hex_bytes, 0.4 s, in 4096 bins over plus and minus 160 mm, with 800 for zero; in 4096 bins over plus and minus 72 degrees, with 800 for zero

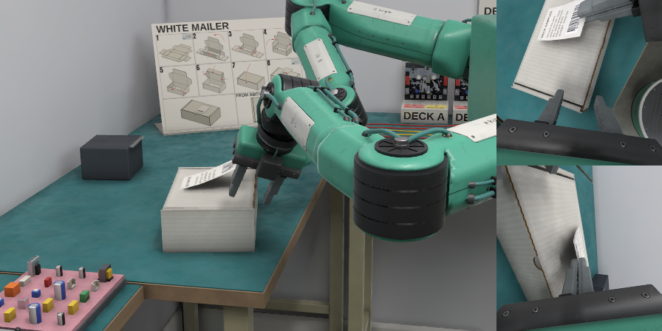R -24 404 1457, -91 42 3, -42 -91 1, 0. L -4 422 1324, -32 84 44, 95 30 12, 50. Base. Camera 524, -1 27 96, 100 2 0

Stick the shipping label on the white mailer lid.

7FF70682D80180680CDF38008008008008008008C9800800800
